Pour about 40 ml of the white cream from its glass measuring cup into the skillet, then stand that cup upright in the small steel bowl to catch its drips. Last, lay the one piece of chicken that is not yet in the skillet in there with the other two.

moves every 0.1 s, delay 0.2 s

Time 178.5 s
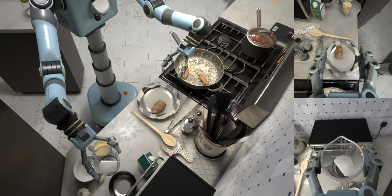C558 R466673294565553445435500424087e397674390 L524691407447570452424487564074e505667495

R500522501e500524499 L500523501e500526499
R499522501e500525499 L500523501e500526499
R499522501e499525499 L500523501e500527499
R499522501e499525499 L499523501e500527499
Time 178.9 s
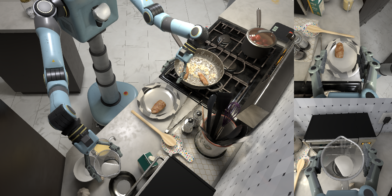C558 R466683294565553445435500424087e397685390 L524701407447570452424487564074e505678495

R500522501e500525499 L499523500e500527499
R499522501e500525499 L500523500e500527499
R499523501e499526499 L500524501e500528499
R499522501e500525499 L500522501e500528499
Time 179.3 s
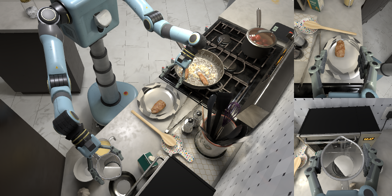C558 R466693294565553445435500424087e397695389 L524711407447570452424487564074e505689494

R500522501e500525499 L499523501e500528499
R500521501e500525499 L499522501e500527499
R499521501e499525499 L500522501e500527499
R499521501e499525499 L500522501e501527499
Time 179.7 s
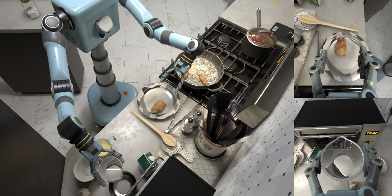C558 R466703294565553445435500424087e397706389 L524721407447570452424487564074e505701494

R499521501e500525498 L500522501e500527499
R500521501e500525498 L499522501e500528499
R500520501e500525498 L499521501e500528498
R500518501e500524498 L499519501e501527498
